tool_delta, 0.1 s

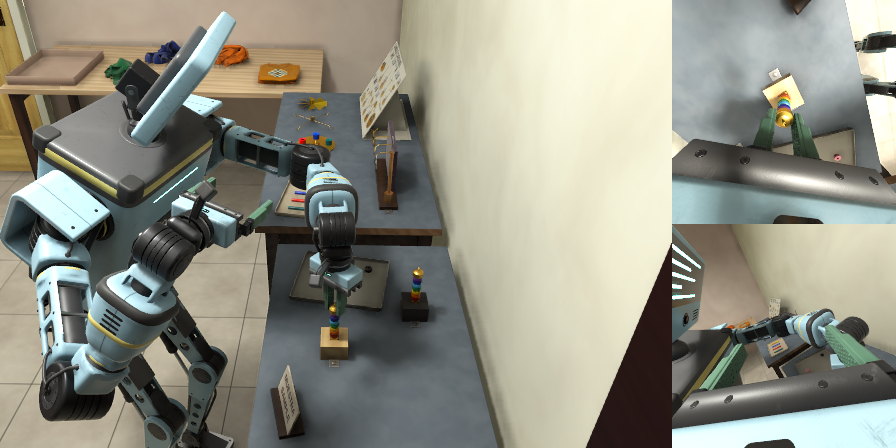R -169 552 898, 41 7 91, 90 14 -42, 110. L 11 876 964, 0 100 0, -75 0 66, 23. Base. Camera 1014, 1 56 83, 100 -1 0

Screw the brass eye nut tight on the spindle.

R500500500 L500500500500500501521 B500500500
